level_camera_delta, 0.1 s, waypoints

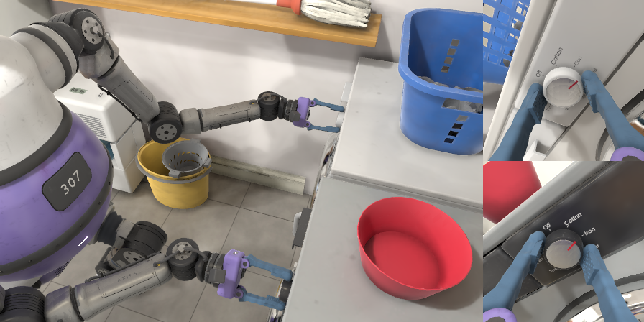R 69 709 354, 95 0 -32, -21 76 -61, 44. L 271 710 882, 95 0 -32, -22 73 -64, 44. Camera 1405, -1 71 71, 100 1 0

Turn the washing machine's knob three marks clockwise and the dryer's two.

R500500500528500490489 L498500500540501485489
